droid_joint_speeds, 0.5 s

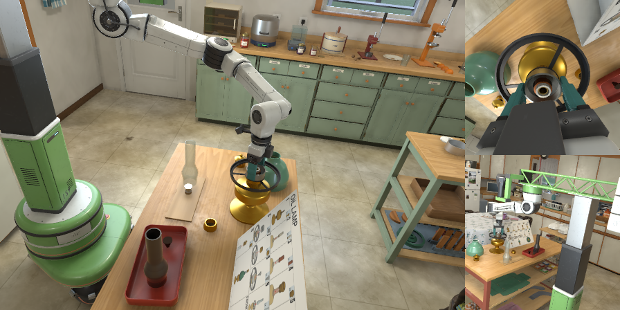R joints -10 77 103 57 -86 -72 -26, 875 -229 194, 0 0 -100, -40 -92 0, 69. Torso joints 609. Base. Camera 783 -1097 840, 0 83 -56, 99 6 9

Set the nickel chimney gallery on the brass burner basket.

[0.00, 0.00, 0.00, 0.00, 0.00, 0.00, 0.00, 0.08, 0.000, 0.000, 0.000, 0.000]
